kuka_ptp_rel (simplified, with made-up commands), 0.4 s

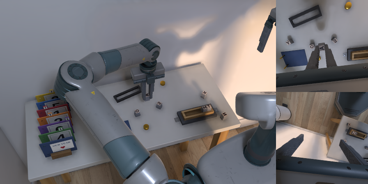R joints -7 123 24 110 -54 91 -151, 441 -450 312, 0 0 -100, 0 100 0, 128. L joints 112 19 -112 101 -72 74 66, 578 47 103, 0 1 -100, -15 -99 -1, 19. Torso joints 592. Base. Camera -157 427 1083, 60 -27 -76, -43 -90 -1

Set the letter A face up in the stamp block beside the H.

R: PTP_REL {A1 -0.02, A2 0.06, A3 0.03, A4 0.00, A5 0.04, A6 -0.01, A7 0.03}
L: PTP_REL {A1 -2.00, A2 -7.75, A3 5.38, A4 2.35, A5 -1.98, A6 1.18, A7 -28.27}
L: GRIP(0.7)
